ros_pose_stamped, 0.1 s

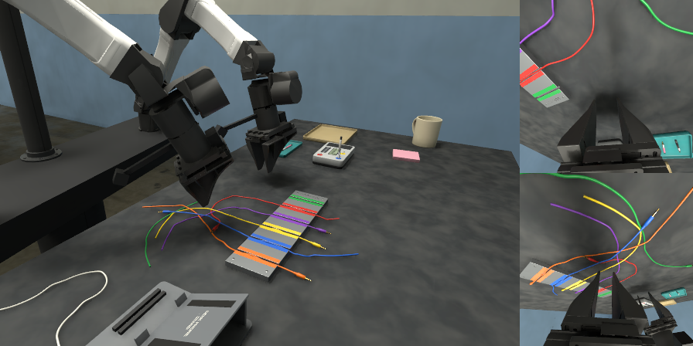R 426 -63 58, 33 37 -87, -57 81 12, 21. L 484 157 47, 24 9 -97, -83 54 -15, 36. Camera 699 -570 361, -27 88 -40, 95 31 2
right_pose: {position: {x: 0.4261, y: -0.0634, z: 0.0577}, orientation: {x: -0.276, y: 0.927, z: 0.132, w: 0.218}}
right_gripper: {position: 0.0213}
left_pose: {position: {x: 0.4841, y: 0.1567, z: 0.0474}, orientation: {x: -0.480, y: 0.868, z: -0.018, w: 0.126}}
left_gripper: {position: 0.0359}

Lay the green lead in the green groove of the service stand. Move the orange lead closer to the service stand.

right_pose: {position: {x: 0.4089, y: -0.0516, z: 0.0614}, orientation: {x: -0.416, y: 0.871, z: 0.155, w: 0.209}}
left_pose: {position: {x: 0.4283, y: 0.1518, z: 0.0483}, orientation: {x: -0.546, y: 0.830, z: 0.031, w: 0.110}}
left_gripper: {position: 0.0355}
